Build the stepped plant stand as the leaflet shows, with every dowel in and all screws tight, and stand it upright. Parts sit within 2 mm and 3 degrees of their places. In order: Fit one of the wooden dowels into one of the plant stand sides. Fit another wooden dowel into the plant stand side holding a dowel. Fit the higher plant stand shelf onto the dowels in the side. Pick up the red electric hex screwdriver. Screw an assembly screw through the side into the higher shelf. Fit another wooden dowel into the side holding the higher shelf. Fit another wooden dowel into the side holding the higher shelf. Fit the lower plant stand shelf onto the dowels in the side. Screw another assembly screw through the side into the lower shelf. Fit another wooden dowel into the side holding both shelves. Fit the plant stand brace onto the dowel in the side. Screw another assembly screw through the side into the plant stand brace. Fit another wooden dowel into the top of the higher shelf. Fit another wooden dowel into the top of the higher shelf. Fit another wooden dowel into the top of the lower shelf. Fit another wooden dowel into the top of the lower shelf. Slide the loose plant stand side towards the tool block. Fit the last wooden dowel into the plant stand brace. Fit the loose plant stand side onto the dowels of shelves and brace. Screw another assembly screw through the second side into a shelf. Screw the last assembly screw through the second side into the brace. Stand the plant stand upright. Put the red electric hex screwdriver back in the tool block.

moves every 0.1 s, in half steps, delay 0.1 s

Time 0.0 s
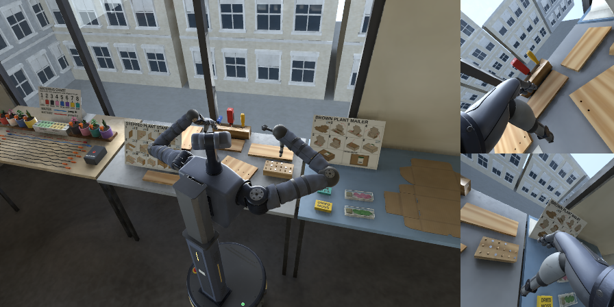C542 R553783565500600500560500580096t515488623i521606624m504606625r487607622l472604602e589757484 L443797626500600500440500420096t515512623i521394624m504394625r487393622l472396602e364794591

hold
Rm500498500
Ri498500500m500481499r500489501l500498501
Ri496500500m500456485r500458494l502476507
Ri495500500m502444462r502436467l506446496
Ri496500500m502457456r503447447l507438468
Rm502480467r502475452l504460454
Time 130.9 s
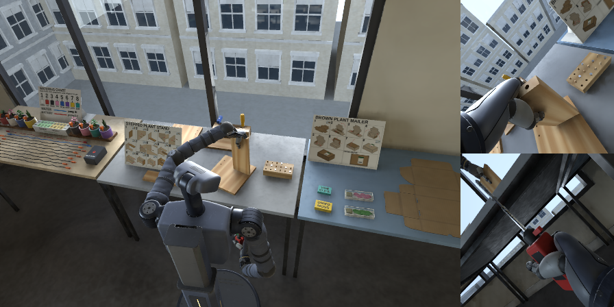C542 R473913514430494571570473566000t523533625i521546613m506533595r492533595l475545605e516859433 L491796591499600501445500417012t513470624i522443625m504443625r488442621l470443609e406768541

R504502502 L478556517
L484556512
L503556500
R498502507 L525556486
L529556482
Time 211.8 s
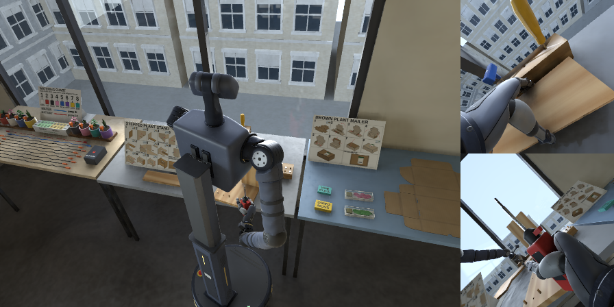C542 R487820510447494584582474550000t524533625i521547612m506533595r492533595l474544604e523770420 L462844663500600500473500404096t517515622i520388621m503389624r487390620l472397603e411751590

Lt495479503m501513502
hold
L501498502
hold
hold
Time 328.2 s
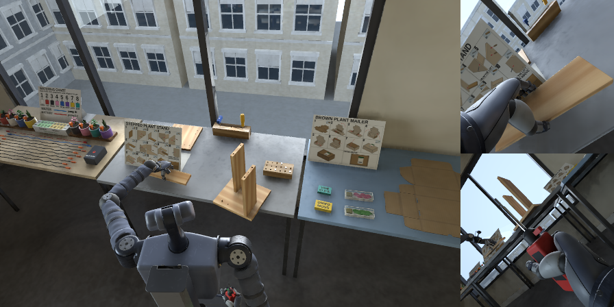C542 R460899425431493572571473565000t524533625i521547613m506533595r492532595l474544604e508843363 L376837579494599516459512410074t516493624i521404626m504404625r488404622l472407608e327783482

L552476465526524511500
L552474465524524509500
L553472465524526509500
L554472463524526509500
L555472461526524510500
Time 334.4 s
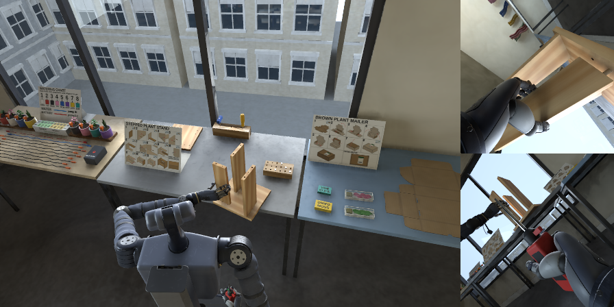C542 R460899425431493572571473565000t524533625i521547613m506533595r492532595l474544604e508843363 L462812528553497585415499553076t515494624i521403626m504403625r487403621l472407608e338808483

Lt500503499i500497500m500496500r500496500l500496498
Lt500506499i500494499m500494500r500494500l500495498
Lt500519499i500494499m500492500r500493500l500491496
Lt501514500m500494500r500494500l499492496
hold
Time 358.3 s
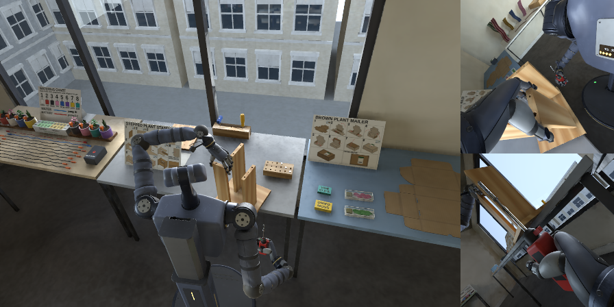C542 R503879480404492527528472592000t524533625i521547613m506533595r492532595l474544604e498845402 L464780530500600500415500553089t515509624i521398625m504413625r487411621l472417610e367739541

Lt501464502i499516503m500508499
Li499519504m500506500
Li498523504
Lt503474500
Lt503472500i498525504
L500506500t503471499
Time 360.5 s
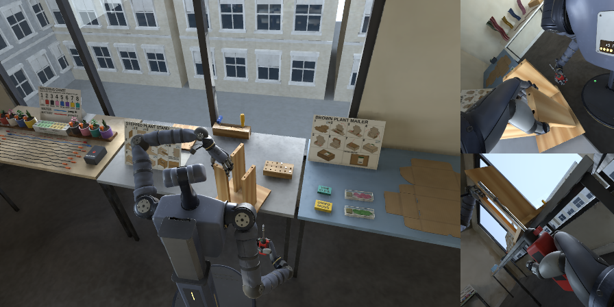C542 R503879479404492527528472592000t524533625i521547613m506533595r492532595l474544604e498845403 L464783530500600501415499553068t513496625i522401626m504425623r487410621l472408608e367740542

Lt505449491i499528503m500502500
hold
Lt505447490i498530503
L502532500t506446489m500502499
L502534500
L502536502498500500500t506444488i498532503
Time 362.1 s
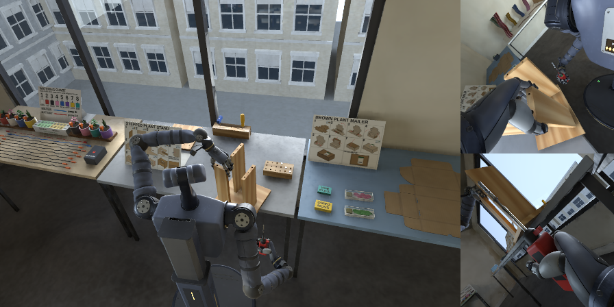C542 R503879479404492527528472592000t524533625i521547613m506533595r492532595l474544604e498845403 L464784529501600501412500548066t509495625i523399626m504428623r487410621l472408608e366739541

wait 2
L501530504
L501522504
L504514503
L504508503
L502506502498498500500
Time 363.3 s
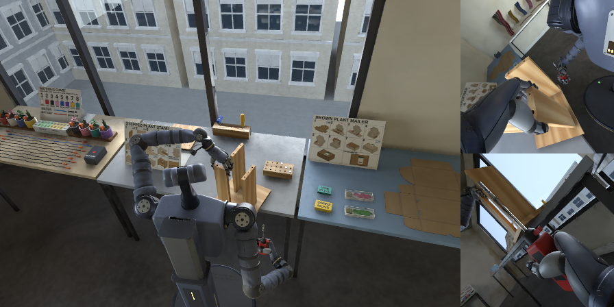C542 R503879479404492527528472592000t524533625i521547613m506533595r492532595l474544604e498845402 L464784530500600500411500545066t510495625i523398625m504428623r487410621l472408608e365738540

hold
hold
R511520524500488498500e542514527 L502506500500498500500
R515542547500476498500e576530560
R503562545502470498500e577534581 L506506503
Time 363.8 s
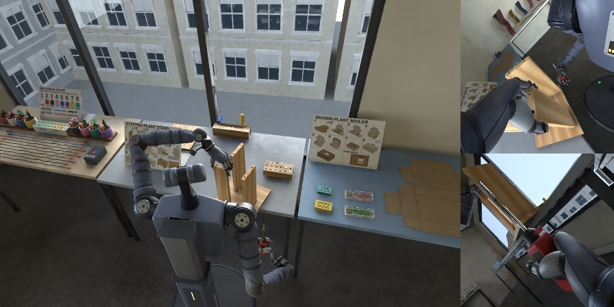C542 R504883484402492519520471594000t524533625i521547613m506533595r492532595l474544604e506848409 L464784530500600500410500544066t510495625i523398625m504428623r487410621l472408608e365738540

R480574525502470498500e551534587 L504506503500498500500
R452576507500474498500e521530574
R431570500498478498500e497526558
R421562502498486498500e481524544 Lt507444487m500501500
R415552513500492498500e474520538
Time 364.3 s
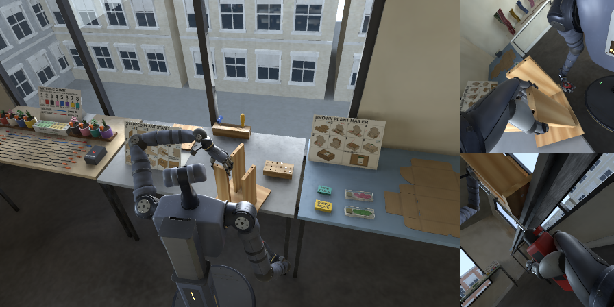C542 R491902486400492497500471596000t524533625i521547613m506533595r492532595l474544604e510855427 L464784530500600500410500544066t511495625i523398625m504428623r487410621l472408608e365738540

R414540531e478516535
R419528550499498496500e485514534
R429516566e486514536
R438508577498502498500e479512543
R446502587498506498500e475512547
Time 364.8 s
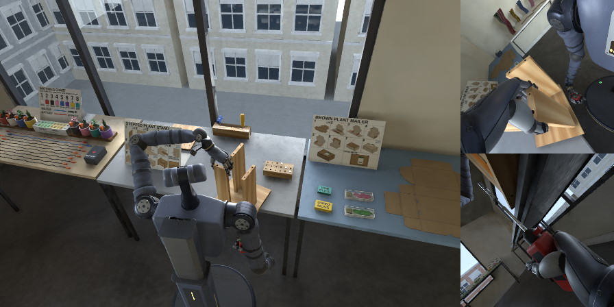C542 R470909500400492496498471596000t524533625i521547613m506533595r492532595l474544604e505859439 L464784530500600500410500544066t511494625i523398625m504429623r487410621l472408608e365738540

R452496590498506498500e473512546
R459492593498506498500e476510549
R466490592498506498500e480508552
R471492581
R476494563498504498500
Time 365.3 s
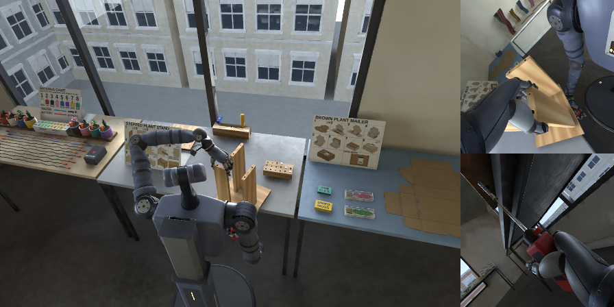C542 R459907524400492500502472596000t524533625i521547613m506533595r492532595l474544604e498861453 L464784530500600500410500544066t511494625i523398625m504429623r487410621l472408608e365738540

R489496535
R496498512
hold
hold
hold
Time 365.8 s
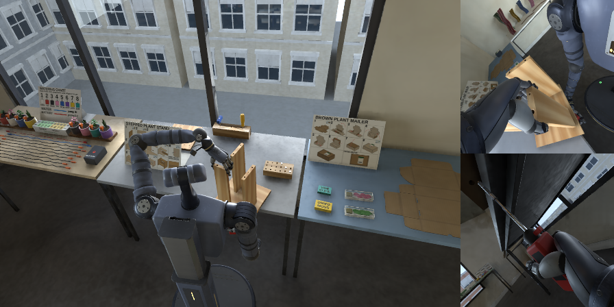C542 R457907529400493501503472596000t524533625i521547613m506533595r492532595l474544604e497861456 L464784530500600500410500544066t510494625i523398625m504429623r487410621l472408608e365738540

R502500500
hold
R504502501
hold
R502500500
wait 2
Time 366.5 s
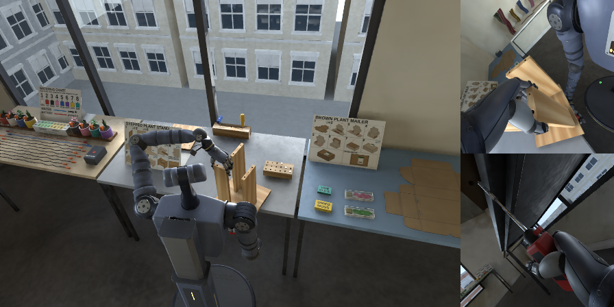C542 R458907529400493501503472596000t524533625i521547613m506533595r492532595l474544604e497861456 L464784530500600500410500544066t511494625i523398625m504429623r487410621l472408608e365738540

R493496495
R485490490
R487488492
R496490497
R500490500
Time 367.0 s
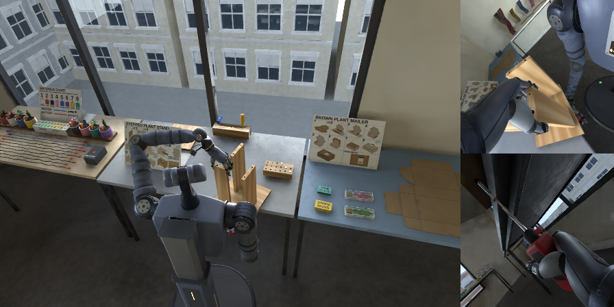C542 R455905527400493501503472596000t524533625i521547613m506533595r492532595l474544604e496861452 L464784530500600500410500544066t510494625i523398625m504429623r487410621l472408608e365738540

R500488500
R500492500
hold
Lt506444487i498535503
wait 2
R502494500
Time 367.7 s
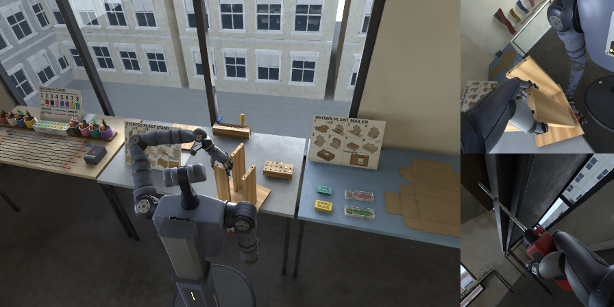C542 R455903527400493501503472596000t524533625i521547613m506533595r492532595l474544604e496861450 L464784530500600500410500543065t510494625i524400626m504429623r487410621l472408608e365738540

R502490500
R500488500
R500488500
R500488500
R502488500
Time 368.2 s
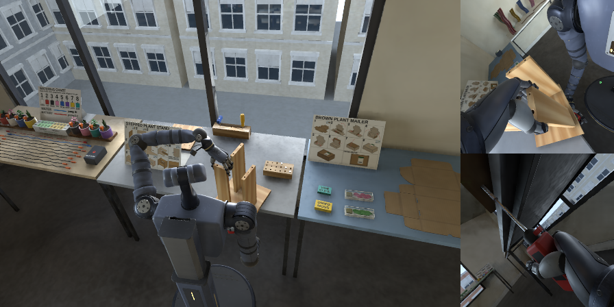C542 R455901527400493501503472596000t524533625i521547613m506533595r492532595l474544604e496861447 L464784530500600500410500543065t510494625i524400626m504429623r487410621l472408608e365738540

R500488500
R500488500
R500490500
hold
R500500500 L502500500
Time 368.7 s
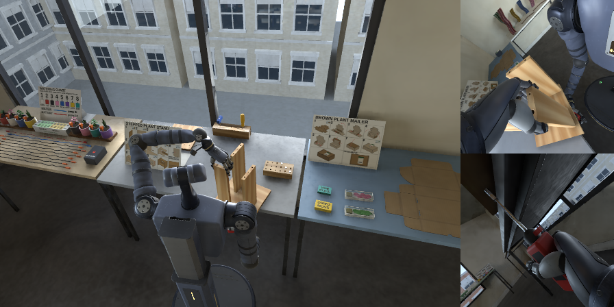C542 R455899527400492501503473596000t523533625i521547613m506533595r492532595l474544604e496861445 L464784530500600500410500543065t510494625i524400626m504429623r487410621l472408608e365738540

R500500502
hold
hold
hold
hold
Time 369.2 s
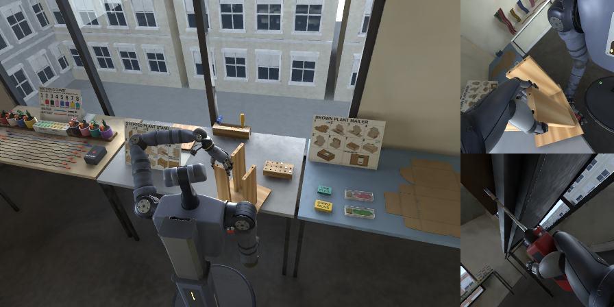C542 R455899527400492502504472596000t524533625i521547613m506533595r492532595l474544604e495861445 L464784530500600500410500543065t510494625i524400626m504429623r487410621l472408608e365738540

L500502500
L500508500
L500512500
L500518500
L500524500500504502500
L500528500500506502500t508444487i497533503
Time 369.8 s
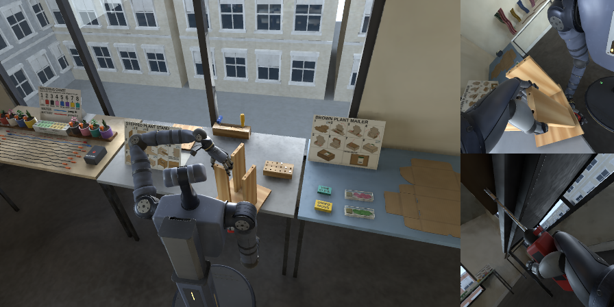C542 R455899527400493502504472596000t524533625i521547613m506533595r492532595l474544604e495861445 L464784530500600500410500543065t510494625i524400626m504429623r487410621l472408608e365738540

R502500502 L500530500500506500500
L500530502500506500500
L498532502498506502500
hold
hold
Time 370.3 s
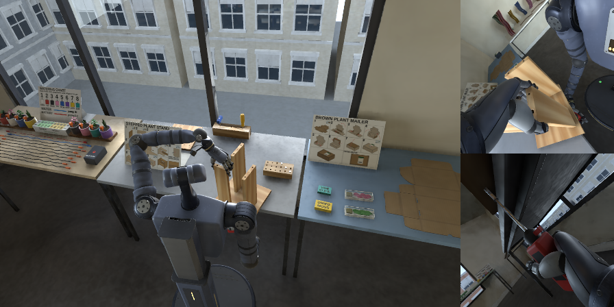C542 R455899527400493502504472596000t524533625i521547613m506533595r492532595l474544604e495861446 L464784530500600500411500546066t511494625i523398625m504429623r487410621l472408608e365738541

hold
R500496502
R500494502 L500532502
R502492502
R502490502
hold
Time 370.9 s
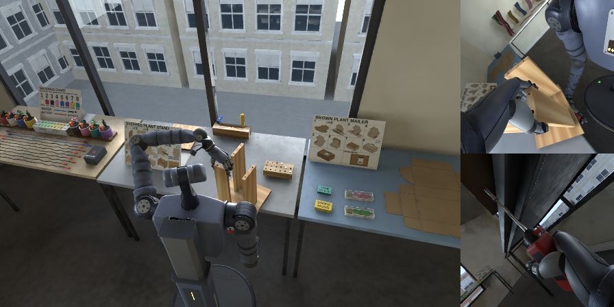C542 R455899527400492502504473596000t523533625i521547613m506533595r492532595l474544604e495861445 L464784530500600500411500546066t511494625i523399625m504429623r487410621l472408608e365738541

R499490504
R501492504
hold
hold
hold
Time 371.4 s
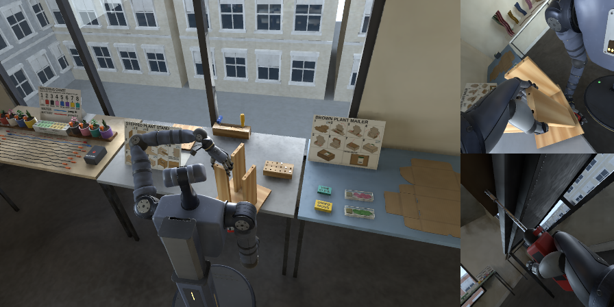C542 R455898527400491502504473596000t523533625i521547613m505533595r492532595l473544604e495861445 L464784530500600500411500546066t511494625i523399625m504429623r487410621l472408608e365738541

hold
R502498500
hold
R502498500
R502498500
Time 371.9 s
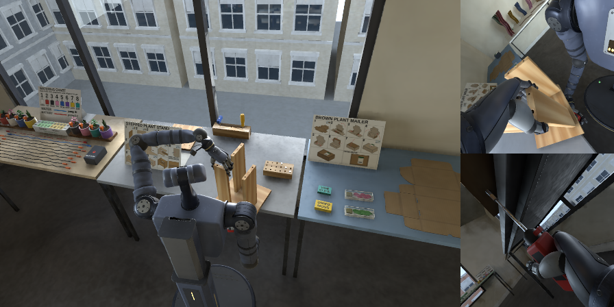C542 R455897527400492502504472596000t523533625i521547613m505533595r492532595l474544604e495861444 L464784530500600500411500546066t511494625i523398625m504429623r487410621l472408608e365738541

R502496500
hold
R502496500
R502494502
hold
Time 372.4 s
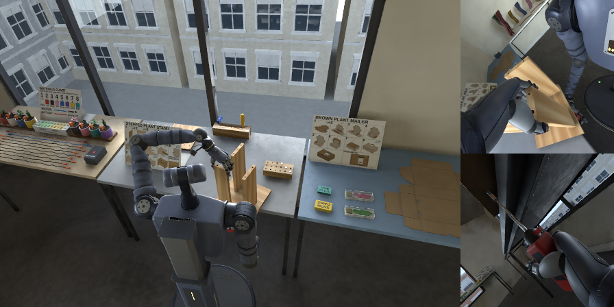C542 R455897527400492502504473596000t523533625i521547613m505533595r492532595l474544604e495861444 L464784530500600500411500546066t511494625i523398625m504429623r487410621l472408608e365738541

R502494502
hold
R502494500
hold
hold
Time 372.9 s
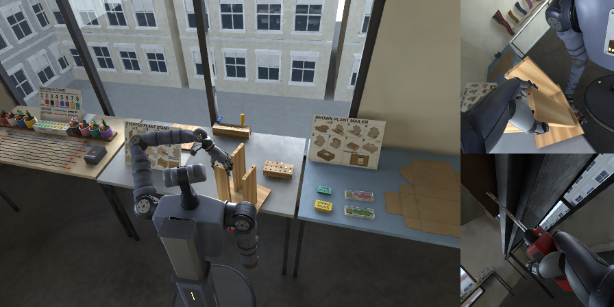C542 R455897527400492503505473596000t523533625i521547613m505533595r492532595l474543604e495861443 L464784530500600500411500546066t511495625i523398625m504429623r487410621l472408608e365738541

hold
hold
hold
hold
hold
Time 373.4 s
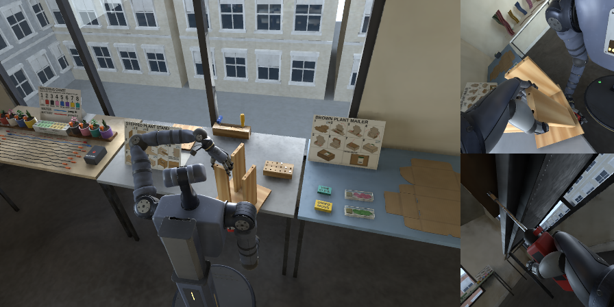C542 R455896527400492503505473596000t523533625i521547613m505533595r492532595l474543604e495861443 L464784530500600500411500545066t511495625i522398625m504429623r487410621l472408608e365738541

hold
hold
hold
hold
hold
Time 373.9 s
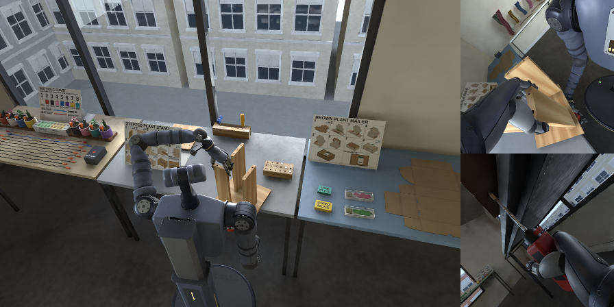C542 R455896527400492503505473596000t523533625i521547613m505533595r492532595l474543604e495860443 L464784530500600500411500545066t512495625i522398625m504429623r487410621l472408608e365738541

hold
hold
hold
R500496502
R500494502
R500490502
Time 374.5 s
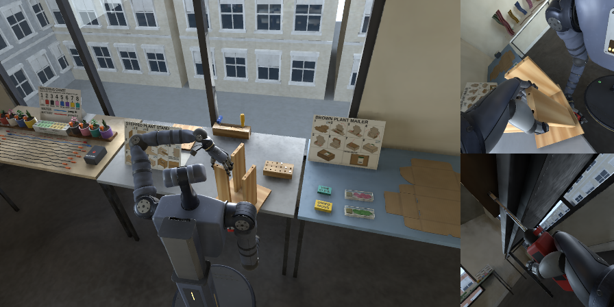C542 R455896527400492502504473596000t523533625i521547613m505533595r492532595l474544604e495861443 L464784530500600501411500546066t512495625i522398625m504429623r487410621l472408608e365738541

hold
R502490502
R502490502
R502490502
hold
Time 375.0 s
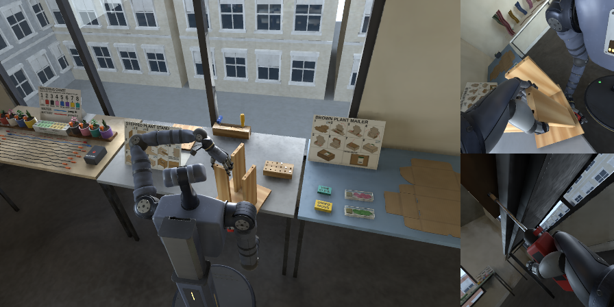C542 R455896527400491503505473596000t523533625i521547613m505533595r492532595l473543604e495861443 L464784530500600500411500545066t512495625i522398625m504429623r487410621l472408608e365738540

R504492503
R504494503
hold
hold
hold
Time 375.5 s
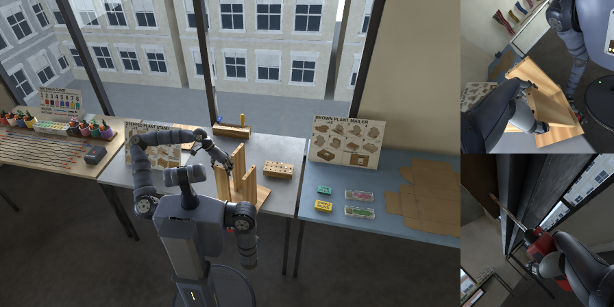C542 R455895527400491503505473596000t523533625i521547613m505533595r492532595l473543604e495860443 L464784530500600500411500545066t512495625i522398625m504429623r487410621l472408608e365738540

R502496500
hold
R502494500
hold
hold
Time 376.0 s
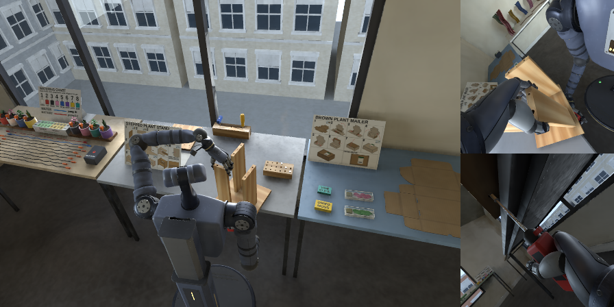C542 R455895527400491503505473596000t523533625i521547613m505533595r492532595l473543604e495860442 L464784530500600500411500545066t512495625i522398625m504429623r487410621l472408608e365738540

R502494500
hold
R502494500
hold
R502494500
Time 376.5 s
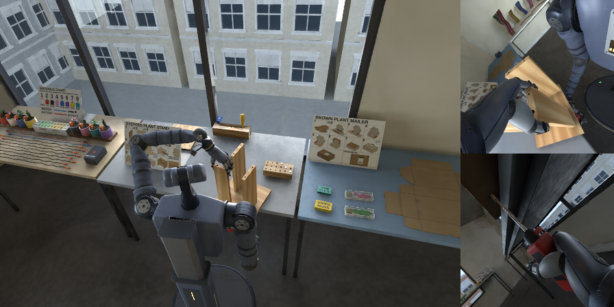C542 R455895527400491503505473596000t523533625i521547613m505533595r492532595l473543604e495860442 L464784530500600500411500545066t513495625i522398625m504429623r487410621l472408608e365738540

hold
R500494500
R500494500
R502492500
hold
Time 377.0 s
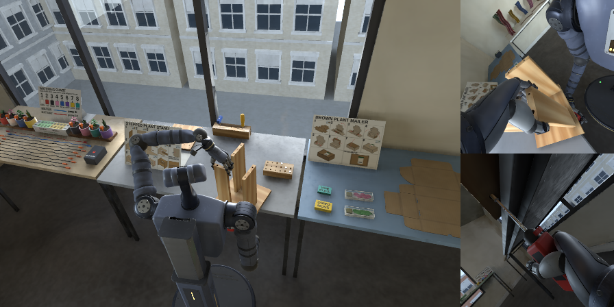C542 R455894527400491503506473596000t523533625i521547613m505533595r492532595l473543604e495860441 L464784530500600501411500545066t513495625i522398625m504429623r487410621l472408608e365738540

hold
hold
hold
R502494500
hold
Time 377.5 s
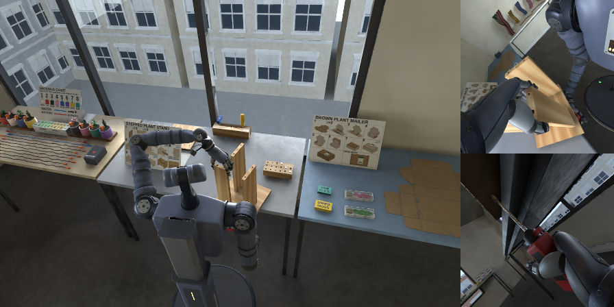C542 R455894527400492504506473596000t523533625i521547613m505533595r492532595l473543604e495860441 L464784530500600500411500545066t512495625i522398625m504429623r487410621l472408608e365738540

hold
hold
hold
hold
hold
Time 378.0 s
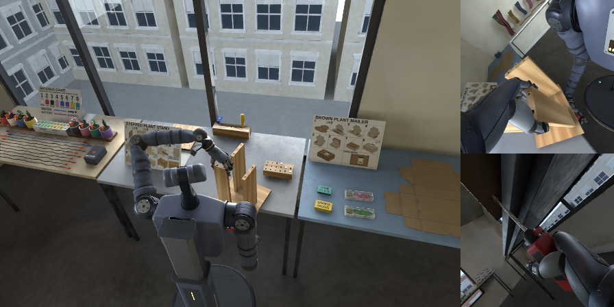C542 R455894527400492504506473596000t523533625i521547613m505533595r492532595l473543604e495860441 L464784530500600500411500545066t512495625i522398625m504429623r487410621l472408608e365738540

hold
R500496500
R500494500
R502492502
R502490502
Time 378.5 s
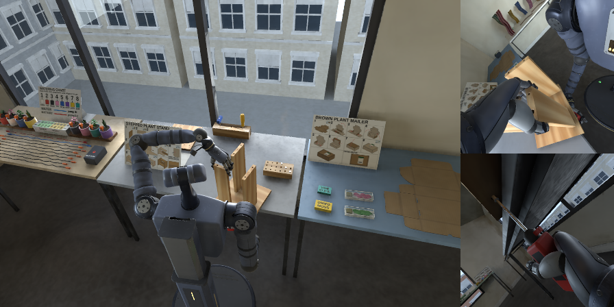C542 R455893527400492504506473596000t523533625i521547613m505533595r492532595l473543604e495860440 L464784530500600500411500545066t512495625i522398625m504429623r487410621l472408608e365738540

hold
hold
R502490502
hold
hold
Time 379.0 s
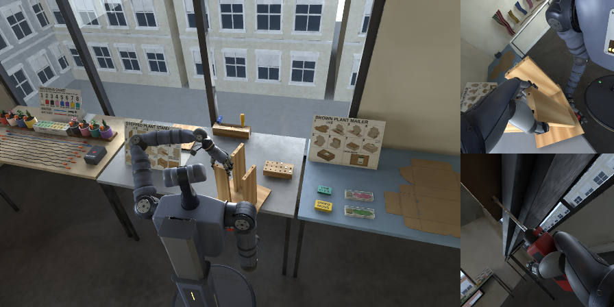C542 R455893527400491504506473596000t523533625i521547613m505533595r492532595l473543604e494860440 L464784530500600500411500545066t512495625i522399625m504429623r487410621l472408608e365738540

hold
hold
R502494500
R502494500
hold
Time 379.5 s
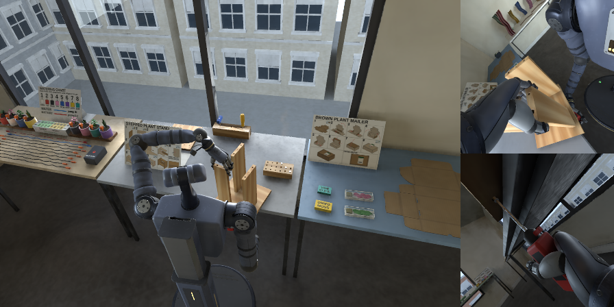C542 R455893527400491504507473596000t523533625i521547613m505533595r492532595l473543604e494860440 L464784530500600500411500545066t512495625i522399625m504429623r487410621l472408608e365738540

R502494500
R502494500
R502494500
R502494500
R502492500
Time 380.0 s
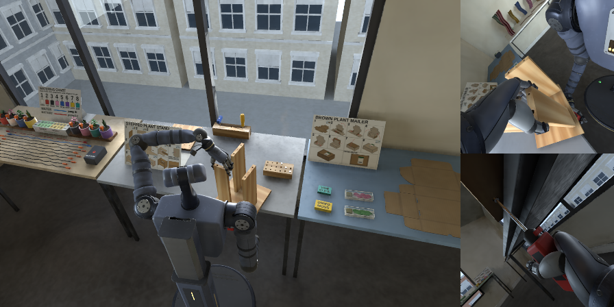C542 R455892527400491504507473596000t523533625i521547613m505533595r492532595l473543604e494860440 L464784530500600500411500545066t512495625i522399625m504429623r487410621l472408608e365738540

hold
hold
hold
R502492502
hold
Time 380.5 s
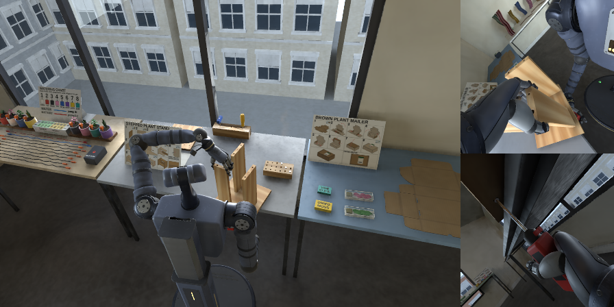C542 R455892527400491504507473596000t523533625i521547613m505533595r492532595l473543604e494860439 L464784530500600500411500545066t512494625i522399625m504429623r487410621l472408608e365738540

hold
R502492500
hold
hold
hold
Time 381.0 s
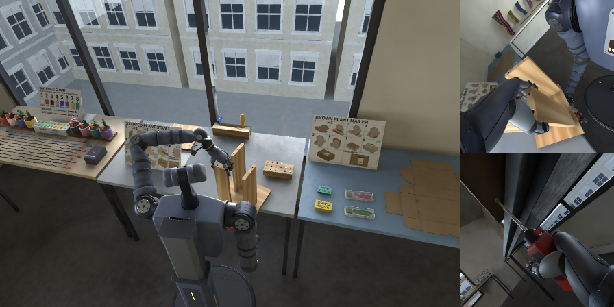C542 R455891527400491505507473596000t523533625i521547613m505533595r492532595l473543604e494860439 L464784530500600500411500545066t512495625i522399625m504429623r487410621l472408608e365738540

R502492500
hold
hold
hold
hold
hold
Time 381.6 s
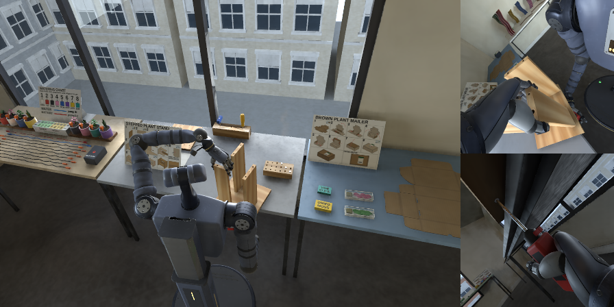C542 R455891527401491505508473596000t523533625i521547613m505533595r492532595l473543604e494860439 L464784530500600501411500545066t513495625i522398625m504429623r487410621l472408608e365738540

hold
hold
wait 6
R502500500
R502508500e524502514
R500516500e530502517 L498526500
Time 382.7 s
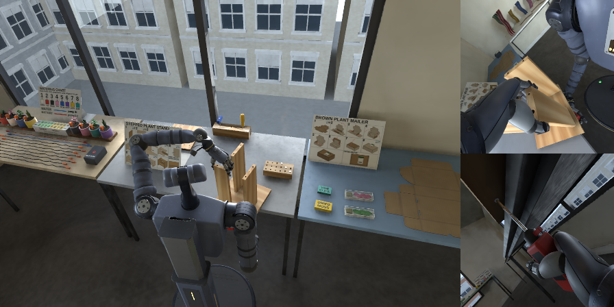C542 R455891528401491505508472596000t523533625i521547613m505533595r492532595l473543604e494860440 L464784530500600501411500545066t513494625i522398625m503429623r487410621l472408608e365738540

R500526498e527502520 L498520502
R501540496e518504529 L498514502
R501552494e511506534 L499508504
R500528502 L500502502
L498498500
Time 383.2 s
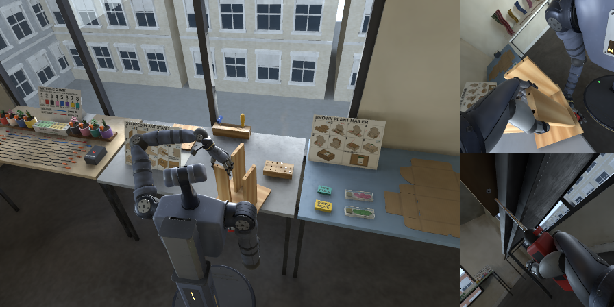C542 R456898528400492502504472596000t524533625i521547613m506533595r492532595l474544604e497861445 L464784530499600500411499546066t513494625i522398625m503429623r487410621l472408608e365738540

R500502498
hold
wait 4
R498500500
R496500499
hold
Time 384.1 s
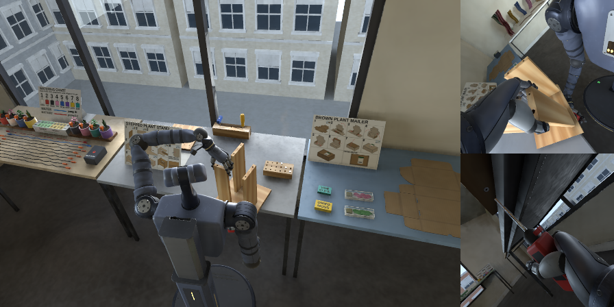C542 R455899527400493501503472596000t524533625i521547613m506533595r492532595l474544604e497861445 L464784530499600500411500546066t513494625i522398625m503429623r487410621l472408608e365738540

hold
R500500498
hold
R500500500 L502498502
L505498507
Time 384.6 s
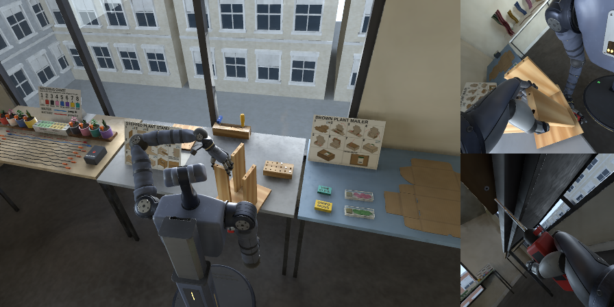C542 R455899527400493501503472596000t524533625i521547613m506533595r492532595l474544604e497861445 L464784530499600500411499546066t513494625i523398625m503429623r487410621l472408608e365738541

L507498509
L509496509
L511496510
L511496510t507444487i496534503
L511496508
